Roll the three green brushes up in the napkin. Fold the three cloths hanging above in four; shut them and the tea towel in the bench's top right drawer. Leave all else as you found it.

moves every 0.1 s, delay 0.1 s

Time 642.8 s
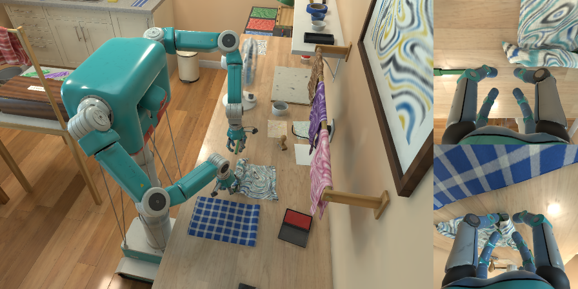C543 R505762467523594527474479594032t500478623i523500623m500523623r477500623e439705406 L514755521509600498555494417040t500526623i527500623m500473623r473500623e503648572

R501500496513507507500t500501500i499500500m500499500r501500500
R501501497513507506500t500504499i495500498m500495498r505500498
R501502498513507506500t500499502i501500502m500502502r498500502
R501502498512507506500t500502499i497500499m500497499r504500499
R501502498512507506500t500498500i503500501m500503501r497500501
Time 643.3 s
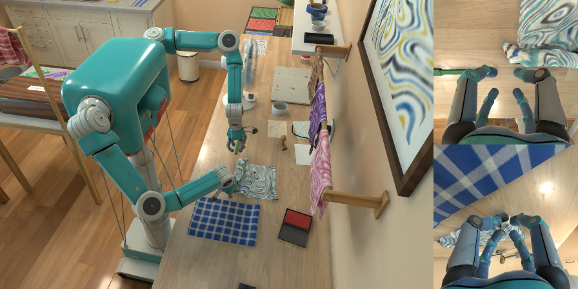C543 R506762466517587546490455589024t500481623i518500622m500518622r482500622e435707405 L514755522509600498555494417040t500526623i527500623m500473623r473500623e503648572

R500502498512507506500t500499500i502500501m500502501r498500501
R500502498513507506500
R501501498513507506500m500501501
R501502498513507506500
R501502498511506506500
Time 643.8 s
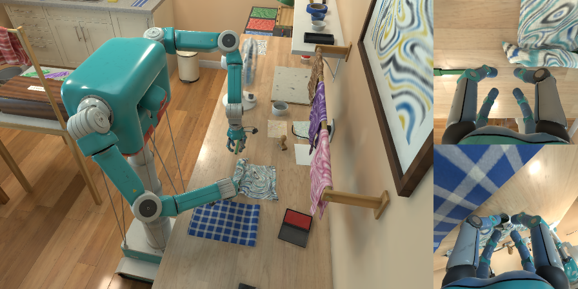C543 R506764465514576563507435576026t500480623i520500623m500520623r480500623e432710406 L514755522509600498555494417040t500526623i527500623m500473623r473500623e503648572

R501502502507504504500
R501501507
R500501509
R500501508
R501500508
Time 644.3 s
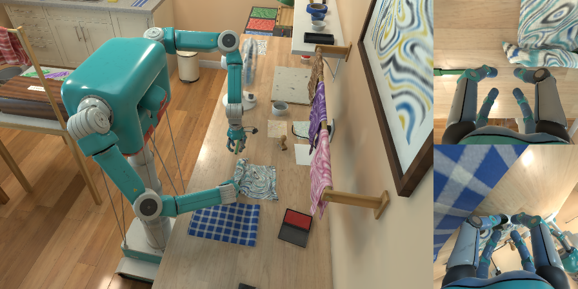C543 R507765468514571569514429569026t500480623i520500623m500520623r480500623e432712409 L514755522509600498555494417040t500526623i527500623m500473623r473500623e503648572

R502499509
R502498510
R501498510
R501498509
R502498508
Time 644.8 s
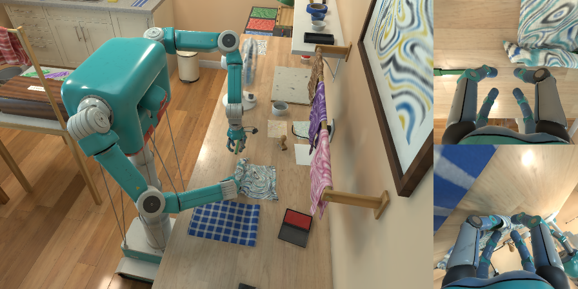C543 R508765473514571569514430570026t500480623i520500623m500520623r480500623e434712412 L514755522509600498555494417040t500526623i527500623m500473623r473500623e503648572

R503497507
R503496506
R504496505
R504496504
R502497503
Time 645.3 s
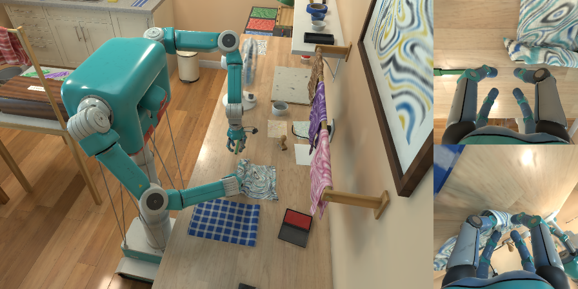C543 R511764476514571569514430569026t500480623i520500623m500520623r480500623e436711414 L514755522509600498555494417040t500526623i527500623m500473623r473500623e503648572

hold
hold
hold
hold
hold
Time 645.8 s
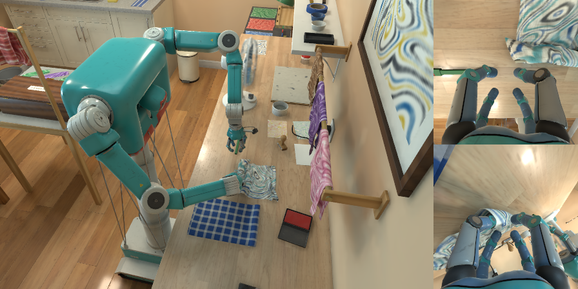C543 R511764476514571569514429569026t500480623i520500623m500520623r480500623e437711415 L514755522509600498555494417040t500526623i527500623m500473623r473500623e503648572

R498498500
hold
hold
hold
hold
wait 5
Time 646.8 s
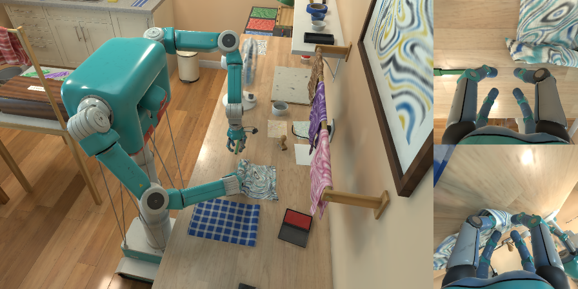C543 R511764476514571569514430570026t500480623i520500623m500520623r480500623e437711415 L514755522509600498555494417040t500526623i527500623m500473623r473500623e503648572

hold
hold
hold
R499499500
hold
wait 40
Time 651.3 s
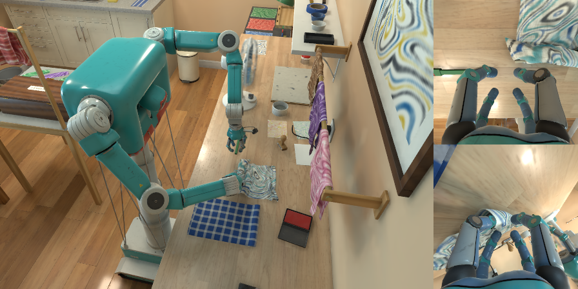C543 R511764476514571569514430569026t500480623i520500623m500520623r480500623e437711415 L514755522509600498555494417040t500526623i527500623m500473623r473500623e503648572

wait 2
Rt500502500i497500500m500496500r504500500
Rt500504500i495500500m500495500r505500500
R499499500i495500500m500495500r505500500
Rt500504501i495500500m500494500r506500500
Rt500504501i495500500m500494500r506500500
Rt500505500i495500500m500494500r506500500
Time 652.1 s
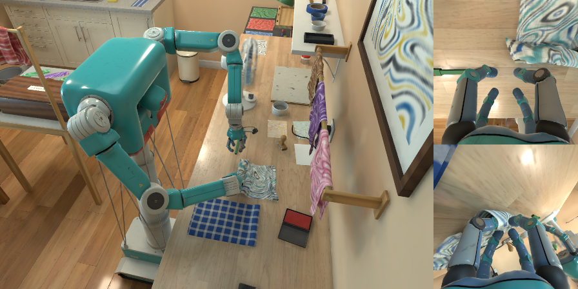C543 R511764476514571569514430570016t500485623i515500623m500514624r486500624e437711415 L514755522509600498555494417040t500526623i527500623m500473623r473500623e503648572

Rt500506500i494500500m500494500r506500500
Rt500506500i494500500m500494500r506500500
Rt500506499i494500499m500494499r507500499
Rt500507499i493500499m500492501r509500501
Rt500507499i492500501m500492501r510500500
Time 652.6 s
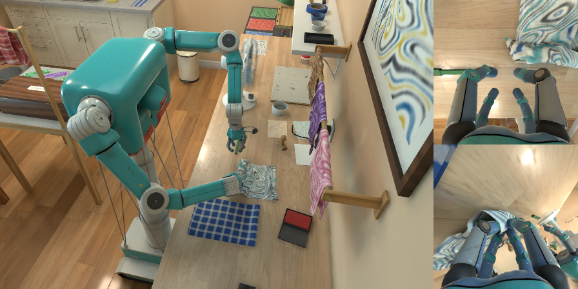C543 R511764476514571569514430569003t500491624i509500624m500508625r492500625e437711415 L514755522509600498555494417040t500526623i527500623m500473623r473500623e503648572

Rt500502498i491500501m500491499r510500498
Rt500506497i490500498
Rt500511495i487500492m500486494r516500493
Rt500516492i481500486m500480489r523500488
Rt500518490i477500483m500475485r527500485
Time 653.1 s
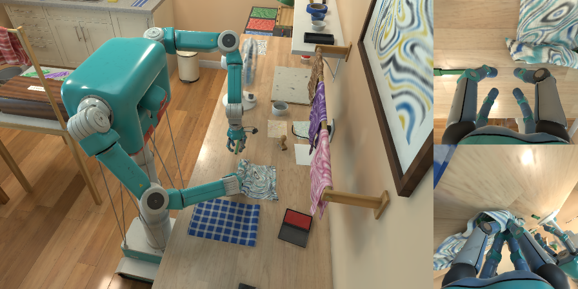C543 R511764476514571569514430569001t500491626i507500627m500505627r493500628e437711415 L514755522509600498555494417040t500526623i527500623m500473623r473500623e503648572

Rm500476486
Ri478500485
R499499500
Ri478500486
hold
R498499500
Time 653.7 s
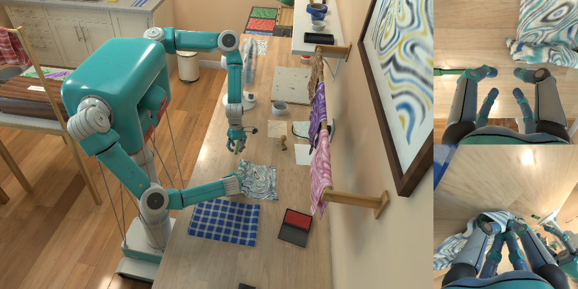C543 R511764476514571569514429569000t500492625i507500626m500504627r494500628e437711415 L514755522509600498555494417040t500526623i527500623m500473623r473500623e503648572

hold
R498500499
hold
hold
hold
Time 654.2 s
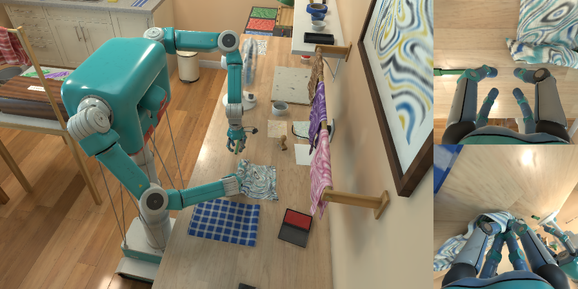C543 R510765476514571569514430569000t500492625i507500626m500504627r493500628e436711414 L514755522509600498555494417040t500526623i527500623m500473623r473500623e503648572

R499499500
hold
hold
hold
hold
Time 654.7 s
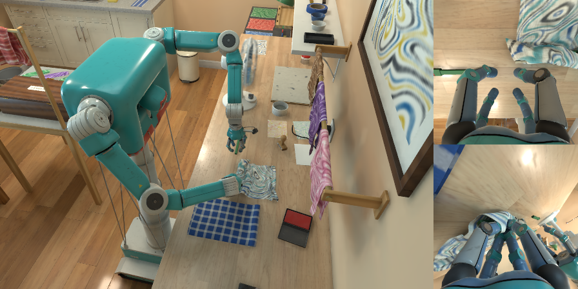C543 R510765476514571569514430570000t500492625i506500626m500504627r493500628e436711414 L514755522509600498555494417040t500526623i527500623m500473623r473500623e503648572

hold
hold
hold
hold
R496497500
R493495499
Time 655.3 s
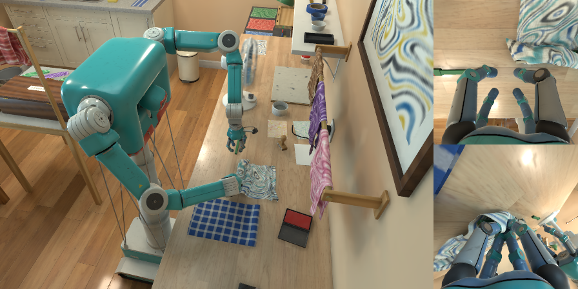C543 R510765476514571569514429569000t500492625i506500626m500504627r493500628e436711414 L514755522509600498555494417040t500526623i527500623m500473623r473500623e503648572

R491494498
R491494499
R491495499
R491495499
R490496499
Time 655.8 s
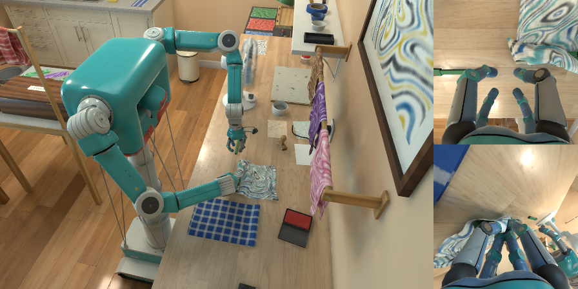C543 R506762475514571569514430570000t500492625i506500626m500504627r493500628e433712411 L514755522509600498555494417040t500526623i527500623m500473623r473500623e503648572

R490498500
R490499500
R490499500
R490499500
R490500499
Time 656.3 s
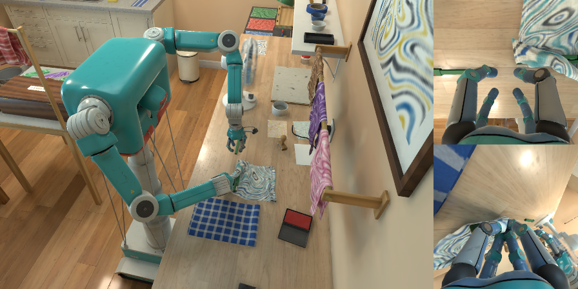C543 R501762475514571569514430570000t500492625i506500626m500504627r493500628e429714408 L514755522509600498555494417040t500526623i527500623m500473623r473500623e503648572

R490500499
R490500500
hold
R497498500
R499498500
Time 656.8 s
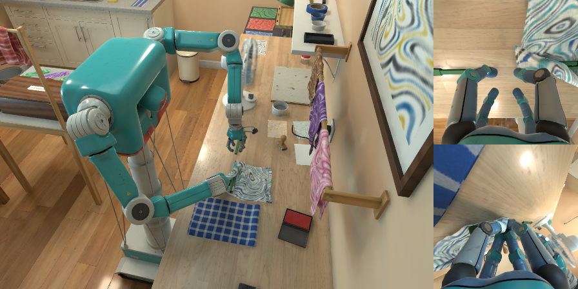C543 R497763475514571569514430570000t500492625i506500626m500504627r493500628e425715407 L514755522509600498555494417040t500526623i527500623m500473623r473500623e503648572

hold
hold
hold
hold
hold
hold
hold
hold
hold
hold
hold
hold
hold
hold
hold
hold
hold
hold
Rm500476486
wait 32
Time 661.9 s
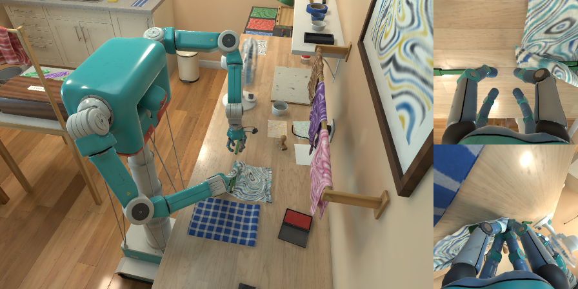C543 R497763475514571569514430570000t500492625i506500626m500504627r493500628e425715407 L514755522509600498555494417040t500526623i527500623m500473623r473500623e503648572

hold
hold
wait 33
L502500499496496503500t500496500i496500500m500504500r504500500
L504502499492491506500m500505500r505500500
L505504499490489508500t500496500i496500500
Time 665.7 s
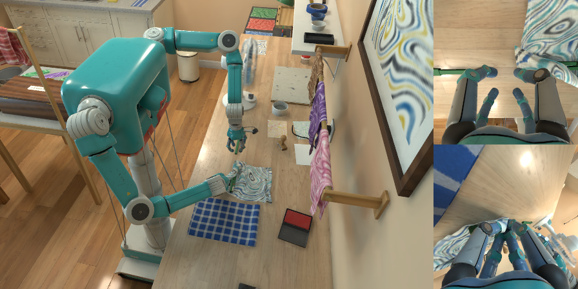C543 R497763475514571569514430570000t500492625i506500626m500504627r493500628e425715407 L514755521507600496557493418038t500525623i526500623m500474623r474500623e503649573

L504504499490489508500t500497499i495500498m500505498r505500498
L504503499490489508500t500499500i498500500m500501500r501500500
L504502499490488508500t500497499i495500498m500505498r505500498
Rm500476486 L504503499489488508500t500493497i491500496m500510496r510500496
L504503499489489507500t500501501i501500501m500499501r499500501
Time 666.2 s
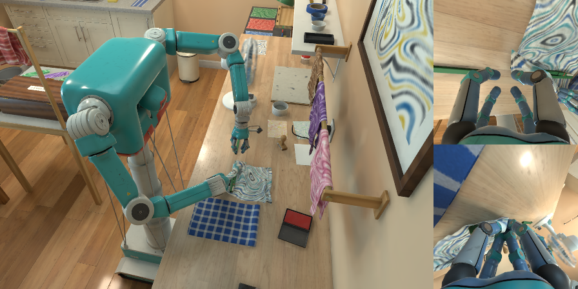C543 R497763475514571569514430570000t500492625i506500626m500504627r493500628e425715407 L516758520495597478574489434028t500521622i520500622m500479622r479500622e502656583

L504504499490489507500
L504503498490489508500
L503504498490489508500
L503505499490489507500t500499500i500500501m500501500r501500500
L501507499490489507500t500495498i494500498m500506498r506500498
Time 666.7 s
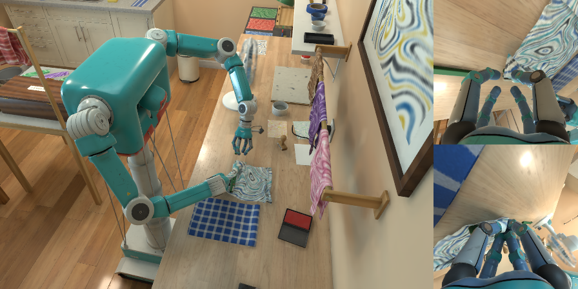C543 R497763475514571569514430570000t500492625i506500626m500504627r493500628e425715407 L519760518488590458588490453029t500521623i521500623m500479623r479500623e499667592

L500508499491490507500t500499500i499500500m500501500r501500500
L500509498492491506500
L499510498491491506500t500501501
L498510498491490507500
L498509498492491506500
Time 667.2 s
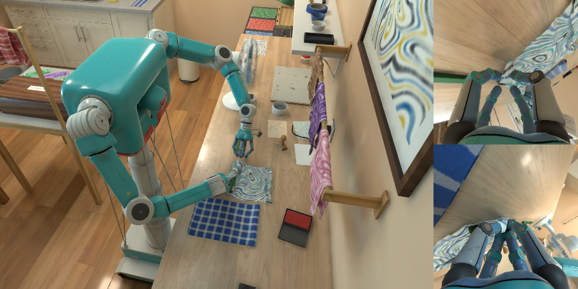C543 R497763475514571569514430570000t500492625i506500626m500504627r493500628e425715407 L519765517486580442596496471026t500520623i520500623m500481623r481500623e493679597

L498505495495494504500
L498502493
L498499492
L498499492
L498498493
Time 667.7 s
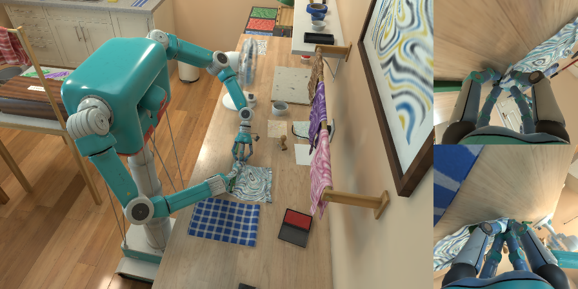C543 R497763475514571569514430570000t500492625i506500626m500504627r493500628e425715407 L519768514487574434598500481026t500520623i520500623m500480623r480500623e490685596

L498498493
L498498494
L499498496
L501497497
L501496497
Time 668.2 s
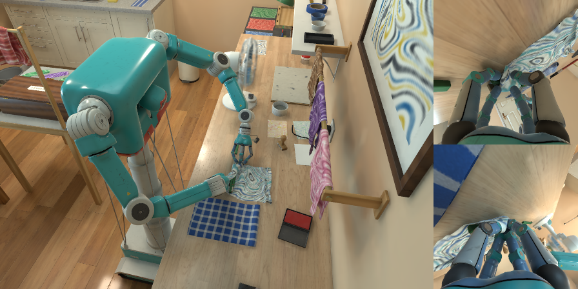C543 R497763475514571569514430570000t500492625i506500626m500504627r493500628e425715407 L518767511487574435598500480026t500520623i520500623m500480623r480500623e491685594

L500497497
hold
hold
hold
hold
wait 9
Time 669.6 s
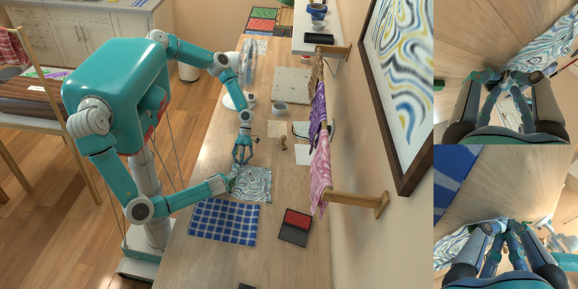C543 R497763475514571569514430570000t500492625i506500626m500504627r493500628e425715407 L519767510487574435598500480026t500520623i520500623m500480623r480500623e492684593

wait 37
Rm500476486
hold
hold
hold
hold
hold
hold
hold
hold
hold
hold
hold
hold
hold
hold
hold
hold
hold
hold
hold
hold
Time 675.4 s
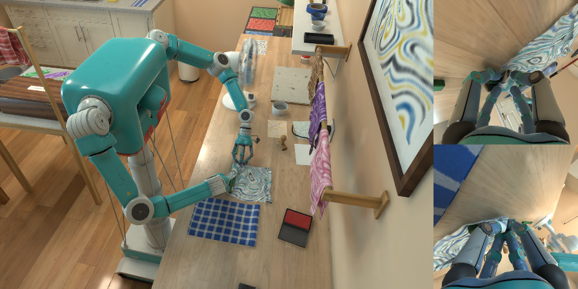C543 R497763475514571569514430570000t500492625i506500626m500504627r493500628e425715407 L519767510487574435598500480026t500520623i520500623m500480623r480500623e492684593

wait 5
Lt500496500i497500500m500503500r503500500
L500499499t500494500i495500500m500505500r505500500
Lr505500500
L500499499t500497499i497500499m500503499r503500499
L500499499t500493497i490500496m500510496r510500496
Lt500490494i485500492m500515492r515500492
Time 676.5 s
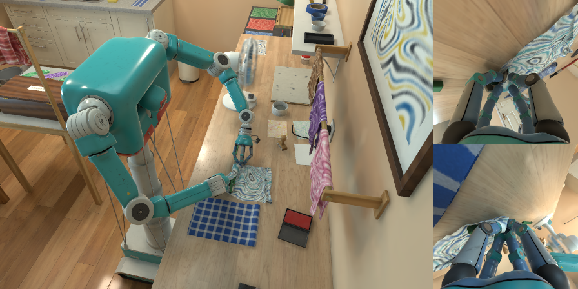C543 R497763475514571569514430570000t500492625i506500626m500504627r493500628e425715407 L519767509487574435598500480016t500514623i515500623m500484623r485500623e492685593

L499499499t500491495
Lt500494497i491500495m500509495
Lr507500497
Lr507500496
Lt500494497i491500495
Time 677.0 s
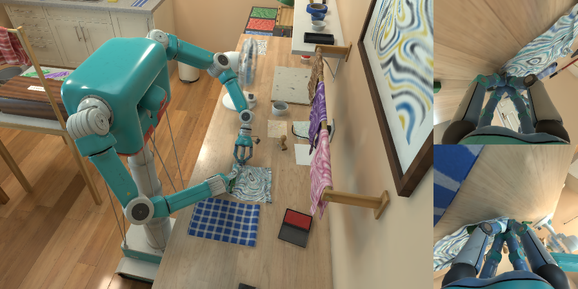C543 R497763475514571569514430570000t500492625i506500626m500504627r493500628e425715407 L519767509487574434598500480001t500508620i507500619m500494619r494500619e492685592

L500498501m500508496
hold
Lr508500496
Lt500494497
hold
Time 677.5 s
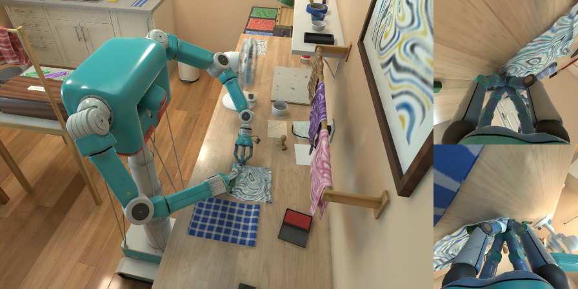C543 R497763475514571569514430570000t500492625i506500626m500504627r493500628e425715407 L519767509487574435598500480000t500508621i507500619m500494619r494500619e492685592

hold
Lt500493496i490500495m500509495
hold
hold
Lr509500495
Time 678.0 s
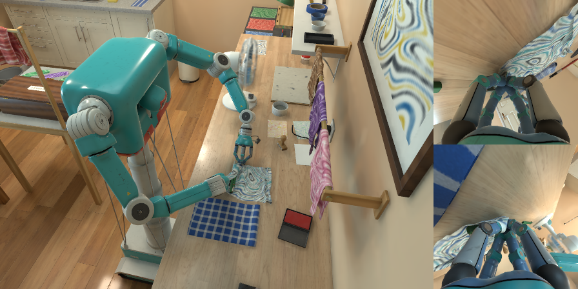C543 R497763475514571569514430570000t500492625i506500626m500504627r493500628e425715407 L519767509487574435598500480000t500507621i507500620m500494619r494500619e492685592

hold
hold
hold
L498495502
L496492503
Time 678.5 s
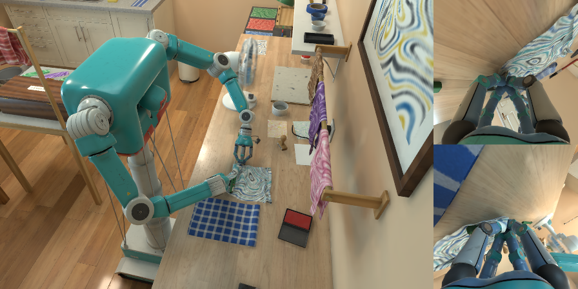C543 R497763475514571569514430570000t500492625i506500626m500504627r493500628e425715407 L519767509487574435598500480000t500507621i507500620m500494619r494500619e492685592

L496491504
L495492504
L496492504
L495492504
L493494505
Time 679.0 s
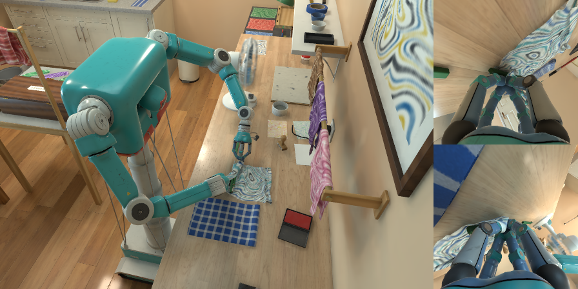C543 R497763475514571569514430570000t500492625i506500626m500504627r493500628e425715407 L517763511487574434598500481000t500507621i508500620m500494619r495500619e492681596

L492495506
L491496506i489500493
L491496506
L491496506
L492497507
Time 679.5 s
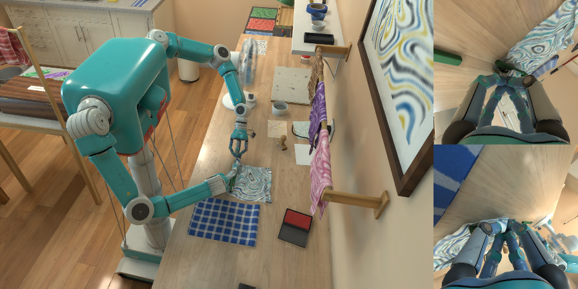C543 R497763475514571569514430570000t500492625i506500626m500504627r493500628e425715407 L513761514487574435598500481000t500507621i508500621m500494619r495500619e492678600

L494498504
hold
hold
hold
hold
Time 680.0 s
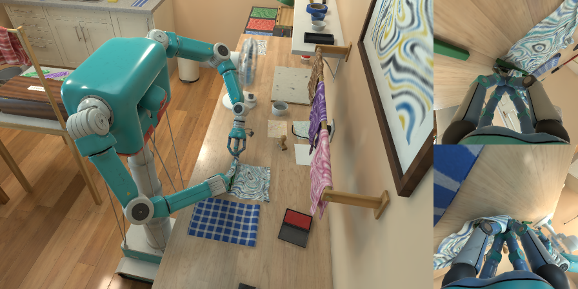C543 R497763475514571569514430570000t500492625i506500626m500504627r493500628e425715407 L511761515487574435598500480000t500507621i508500621m500494619r495500619e492677602

hold
hold
hold
hold
hold
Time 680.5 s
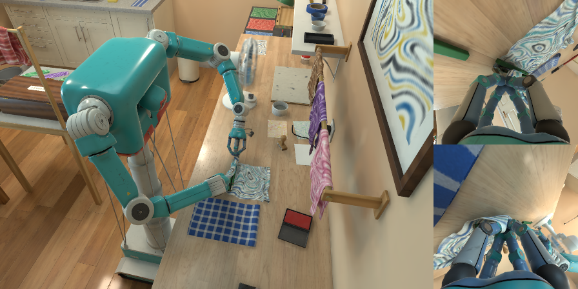C543 R497763475514571569514430570000t500492625i506500626m500504627r493500628e425715407 L511761515487574435598500480000t500507621i508500621m500494619r495500619e492677602

hold
Rm500476486
hold
hold
hold
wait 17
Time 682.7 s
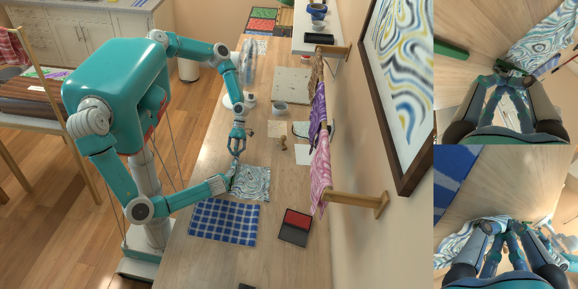C543 R497763475514571569514430570000t500492625i506500626m500504627r493500628e425715407 L511761515487574435598500480000t500507621i508500621m500494619r495500619e492677602

hold
hold
hold
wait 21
R496500500 L494500504
R492501499 L489502508
